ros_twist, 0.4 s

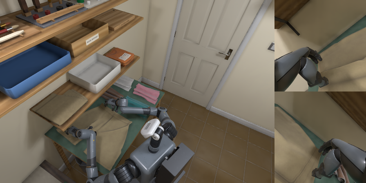R 689 -128 62, 26 6 -96, 93 25 27, 60, tips 17 8 124, 27 84 125, 6 85 125, -16 85 121. L 655 263 62, 26 6 -96, -93 -25 -27, 60, tips 17 -8 124, 27 -85 125, 6 -85 124, -16 -85 121. Base. Camera -201 478 1365, 47 -52 -71, -69 -72 7

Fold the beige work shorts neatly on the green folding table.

right_twist: {linear: {x: -0.003, y: 0.053, z: 0.001}, angular: {x: 0.01, y: 0.00, z: 0.08}}
right_gripper: {position: 0.061}
right_thumb: {thumb_x: 0.000, thumb_y: 0.000, thumb_z: 0.000}
right_index: {index_x: 0.000, index_y: 0.000, index_z: 0.000}
right_middle: {middle_x: 0.000, middle_y: 0.000, middle_z: 0.000}
right_ring: {ring_x: 0.000, ring_y: 0.000, ring_z: 0.000}
left_twist: {linear: {x: -0.035, y: 0.049, z: -0.001}, angular: {x: 0.01, y: 0.00, z: 0.07}}
left_gripper: {position: 0.061}
left_thumb: {thumb_x: 0.000, thumb_y: 0.000, thumb_z: 0.000}
left_index: {index_x: 0.000, index_y: 0.000, index_z: 0.000}
left_middle: {middle_x: 0.000, middle_y: 0.000, middle_z: 0.000}
left_ring: {ring_x: 0.000, ring_y: 0.000, ring_z: 0.000}
cmd_vel: {linear: {x: 0.016, y: 0.000}, angular: {z: -0.044}}
